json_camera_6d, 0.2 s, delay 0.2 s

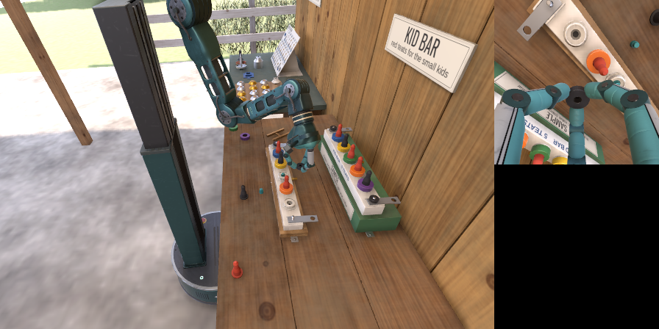R 177 2 854, 5 77 64, -36 -59 73, 21, tips 0 -18 152, 16 10 152, -17 10 152. Base. Camera 747, -5 -77 -64
{"arm": {"position": [0.177, 0.002, 0.854], "rotation": [-0.933, 0.263, -0.246, -0.357, -0.587, 0.726], "gripper": 0.021, "thumb": [0.000, -0.018, 0.152], "index": [0.016, 0.010, 0.152], "middle": [-0.017, 0.010, 0.152]}, "base": [0.000, 0.000, 0.000]}

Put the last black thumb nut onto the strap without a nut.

{"arm": {"position": [0.150, 0.069, 0.790], "rotation": [-0.933, 0.261, -0.246, -0.356, -0.582, 0.731], "gripper": 0.007, "thumb": [0.000, -0.007, 0.146], "index": [0.001, 0.001, 0.144], "middle": [-0.001, 0.000, 0.143]}, "base": [0.000, 0.000, 0.000]}
